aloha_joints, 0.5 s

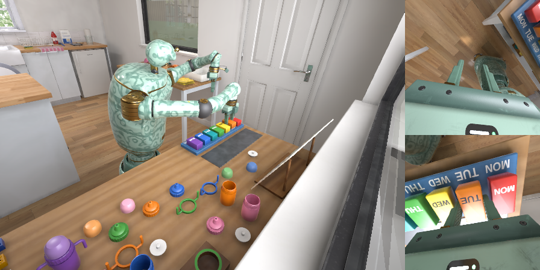R joints 102 -13 -81 55 -139 117 63, 558 108 852, 0 0 -100, 58 82 0, 44. L joints 121 73 -79 121 160 -139 102, 428 338 982, 0 0 -100, -3 -100 0, 39. Torso joints 181. Base. Camera 519 -1007 1411, -10 85 -51, 99 13 4
[2.104, 1.269, -1.386, 2.103, 2.789, -2.422, 1.782, 0.35, 1.774, -0.220, -1.417, 0.964, -2.424, 2.045, 1.097, 0.40, 0.181, 0.000, 0.000, 0.000]

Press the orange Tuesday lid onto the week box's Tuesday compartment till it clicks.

[2.104, 1.266, -1.387, 2.098, 2.789, -2.424, 1.780, 0.35, 1.737, -0.223, -1.428, 0.952, -2.433, 2.010, 1.107, 0.31, 0.180, 0.000, 0.000, 0.000]
